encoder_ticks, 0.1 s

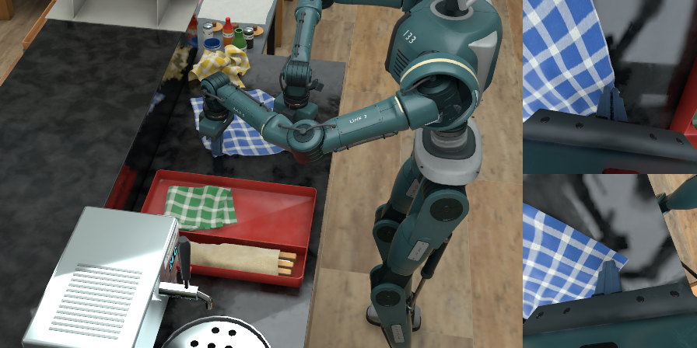R joints 90 2 -106 91 90 -74 22, 386 69 23, 1 0 -100, -92 39 -1, 0. L joints 68 18 -67 61 64 -93 21, 583 140 14, 1 0 -100, 29 96 0, 2. Torso joints 492. Base. Camera 244 1690 1359, 10 -73 -67, -99 -15 1
3077,2069,841,3086,3068,1210,2301,0,2826,2257,1288,2742,2778,995,2281,2,492,0,0,2048

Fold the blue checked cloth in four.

3085,2071,849,3090,3076,1202,2302,10,2825,2257,1287,2741,2778,996,2281,4,492,0,0,2048
